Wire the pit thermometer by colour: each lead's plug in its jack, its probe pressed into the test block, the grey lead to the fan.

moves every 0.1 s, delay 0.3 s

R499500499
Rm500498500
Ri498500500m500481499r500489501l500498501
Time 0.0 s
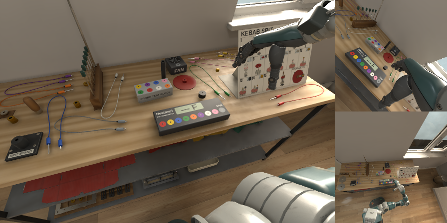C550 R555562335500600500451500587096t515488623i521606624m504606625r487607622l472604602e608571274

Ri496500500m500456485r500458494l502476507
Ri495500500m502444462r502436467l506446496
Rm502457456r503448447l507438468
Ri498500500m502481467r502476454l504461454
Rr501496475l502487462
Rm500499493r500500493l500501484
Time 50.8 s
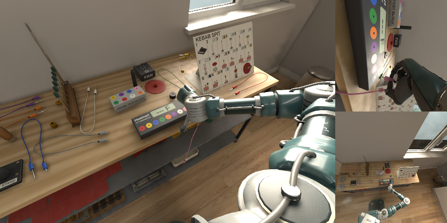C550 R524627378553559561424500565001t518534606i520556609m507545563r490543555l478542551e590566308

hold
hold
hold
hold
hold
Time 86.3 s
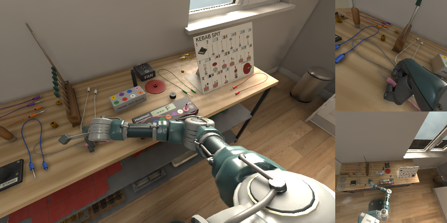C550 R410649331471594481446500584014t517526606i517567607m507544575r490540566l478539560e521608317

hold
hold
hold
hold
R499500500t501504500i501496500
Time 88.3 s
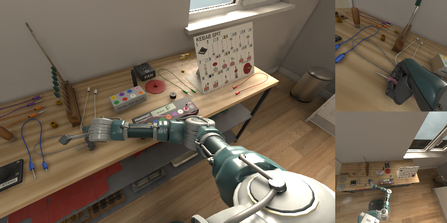C550 R410649330471594482446500584000t517535605i519557607m507544572r490540564l479540557e522608317

hold
Ri503485491m500500497r500500497l500501498
hold
Rm500500497r500501498l500501498
hold
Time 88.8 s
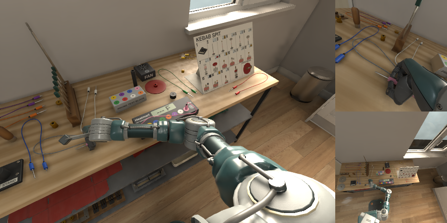C550 R410649330471594482446500584000t517535605i519557608m507544567r490540560l479540554e522608317

Rm500501498l500500499
Rt502512494i502488493m500500501r499500501
Rt501504498i500497497m500499505r500498503l501498502
Rt500497501i499505500m500498508r500499506l501498506
Rt500496502i499507500m500499508l500499505
Rt500495502i499506501m500499504l500500503
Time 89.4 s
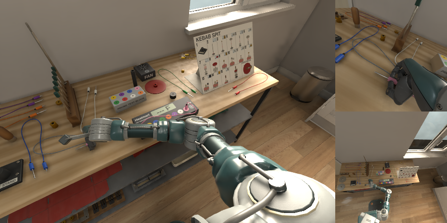C550 R410649331471594482446500584000t517535605i519557608m507544564r490541558l478541552e522608317

Ri499505501m499500502r500500502l500500502
Rt500497501i499504501m499501501r500500502
Rl500500502
Rm500501501
Rr500501501
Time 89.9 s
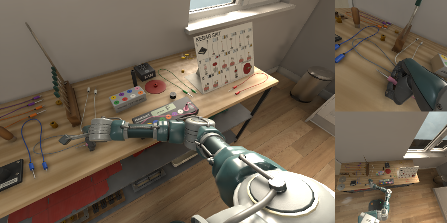C550 R410649330471594482446500584006t517531606i518562607m507542573r490540564l479539557e522608317

hold
R500503499i500501501
R500504499i500500501
R500506498t501499501
R499500499t500499501
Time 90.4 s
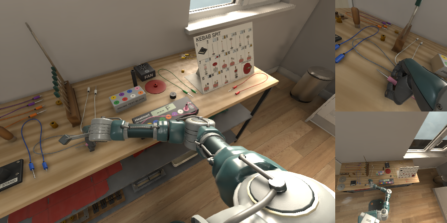C550 R410649330471594482446500584008t517530606i518564607m506543574r490540566l479539559e522608317

hold
Ri500500501
R500500498t500501500
Ri500500501
hold
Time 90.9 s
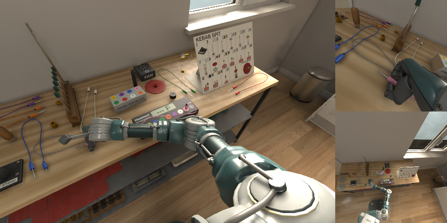C550 R410649331471594482446500584009t518530607i518564608m506543574r490540566l479539559e522608317

Ri499499500
Rt499504500i500494500
hold
Rt500504499i501494499
Rt500501499
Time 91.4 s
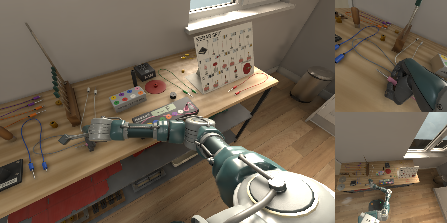C550 R410649330471594482446500584008t518531607i518564608m506543574r490540566l479539559e522608317

Rt501503497i501494496m500500499r500500499l500500499
Rt501509495i502489494m500500497r500500497l500500497
Rt502515492i503485491l501500497
R500500499m500500497r500500497
Rm500500497r499500497l501501498
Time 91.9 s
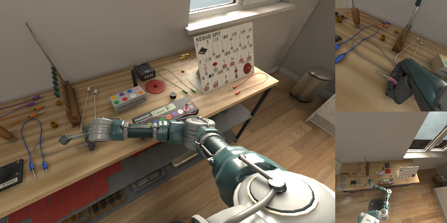C550 R410649330471594482446500584002t517534606i518559608m506543574r490540566l479539559e522608317

R500501499m500500497l501501498
Ri502486493m500500497r500500497l500500498
Rt502514493m500500497r500501497l500500498
hold
Ri502485492m500500497r500501497l500501498
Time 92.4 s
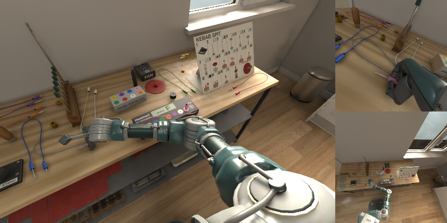C550 R410649330471594482446500584000t517535605i519557607m506543568r490540561l479540555e522608317

hold
hold
Rt503515492i503485491m500501498r500501499l500501499
hold
hold
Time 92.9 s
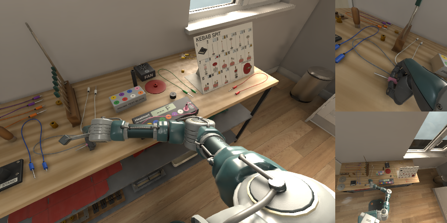C550 R410649330471594482446500584000t516535605i519556608m506543564r490541557l479541552e522608317

Rm500501500r499501499
R500501499
R502499499
R504495501500500499500
R507490503
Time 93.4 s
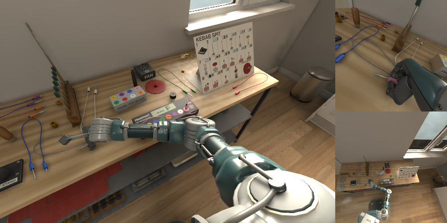C550 R410649330471594482446500584000t517535606i519556608m506545563r490542556l478542551e522608317

R510482506501500499500
R513476509502499498500
R514469513502497496500
R514464517503496495500
R511468516503497495500
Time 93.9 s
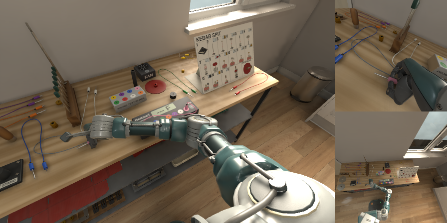C550 R413645332472594482447500584000t516535606i519556608m506545563r490543556l478542551e524606318

R505482508502498497500
R501495501
hold
hold
hold
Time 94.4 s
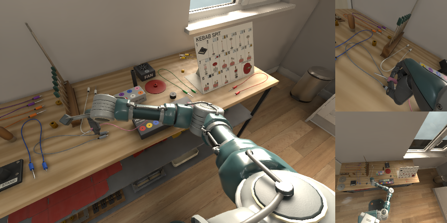C550 R419632339479597485443500582000t516535606i519556608m506545563r490543556l478542551e527598324

hold
hold
R501495501501500499500
R503489505502499498500e500490506
R505479511503497497500e501482510
R508470516504496495500
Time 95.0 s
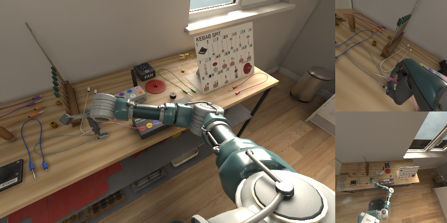C550 R419632339479597485442500582000t516535606i519556608m506545563r490543556l478542551e527598324

R511460521506495493500
R512455524507494492500
R511459522506494493500
R509467518505495494500
R508474515504496495500
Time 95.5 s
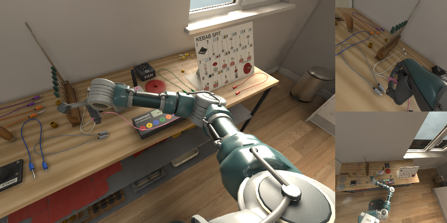C550 R423620345486599490438500579000t516535606i519556608m506545563r490543556l478542551e528590328

R508475514504497495500
R508475515505497495500
R508474515505497496500
R508475515505497496500
R508476515504496496500
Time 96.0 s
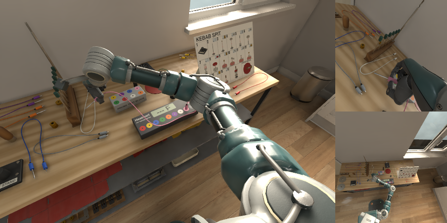C550 R428604355497600498432500573000t516535606i519556608m506545563r490543556l478542551e527579332

R509476515504496495500e500480504
R510477516505497495500
R510477516505497496500
R510478517505497496500
R511478517505496496500
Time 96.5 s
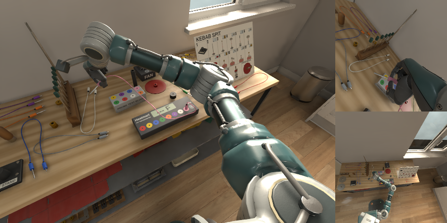C550 R433592364505600505428500569000t516535606i519556608m506545563r490543556l478542551e528570334

R511479517505496496500
R512480518505497496500
R512479518505497496500
R512480518505497496500
R512480518505496496500
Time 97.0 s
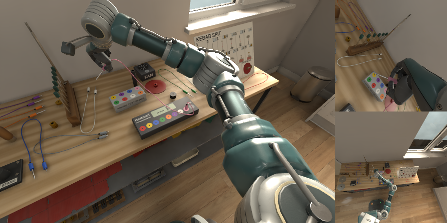C550 R439581373512598514424500564000t516535606i519556608m506545563r490543556l478542551e529563335

R512481518505496497500
R513480520506496496500
R518476526508495495500
R524473534510494494500
R530476538512493493500
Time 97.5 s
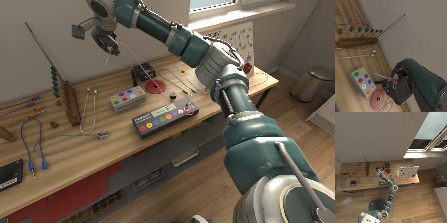C550 R446571384517595524419500559000t516535606i519556608m506545563r490543556l478542551e530556335

R533485538513492492500e517492499
R536500536513491492500e525502498
R537513533514491493500e530509498
R536528528514492494500
R532536523514492494500
